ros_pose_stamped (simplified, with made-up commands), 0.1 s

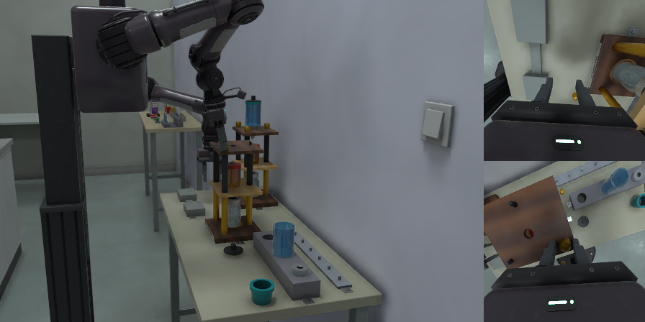R 370 -6 318, 20 -5 -98, -25 -97 0, 33. L 401 347 113, 0 0 -100, 100 0 0, 45. Base. Camera 56 -1368 602, 26 94 -23, 97 -26 1
right_pose: {position: {x: 0.3696, y: -0.0057, z: 0.3181}, orientation: {x: 0.986, y: -0.127, z: 0.104, w: 0.012}}
right_gripper: {position: 0.0328}
left_pose: {position: {x: 0.4014, y: 0.3466, z: 0.1128}, orientation: {x: 0.706, y: 0.708, z: 0.001, w: 0.001}}
left_gripper: {position: 0.0453}
base: {forward: 0.0000, left: 0.0000, turn_left: 0.000}

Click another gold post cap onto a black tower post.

right_pose: {position: {x: 0.3705, y: -0.0060, z: 0.3245}, orientation: {x: 0.986, y: -0.127, z: 0.103, w: 0.012}}
left_pose: {position: {x: 0.4016, y: 0.3465, z: 0.1125}, orientation: {x: 0.706, y: 0.708, z: 0.001, w: 0.001}}
base: {forward: -0.0002, left: -0.0001, turn_left: 0.000}
